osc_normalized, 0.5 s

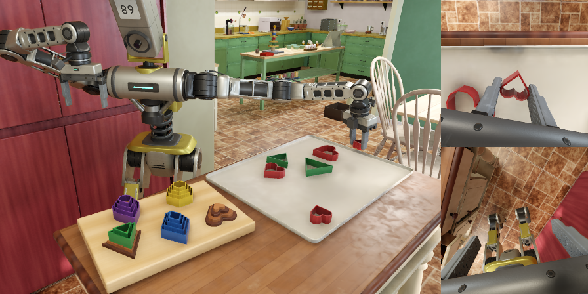R 325 -106 252, 0 0 -100, 0 -100 0, 110. L 53 799 67, -10 15 -98, 80 59 1, 40. Base. Camera 1269 465 546, -91 -14 -40, -15 99 1

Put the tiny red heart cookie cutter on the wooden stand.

[0.000, 0.000, 0.000, 0.000, 0.000, 0.000, -1.00, 0.243, -0.222, 0.077, -0.002, -0.001, -0.583, 0.35, 0.000, 0.000, 0.000]
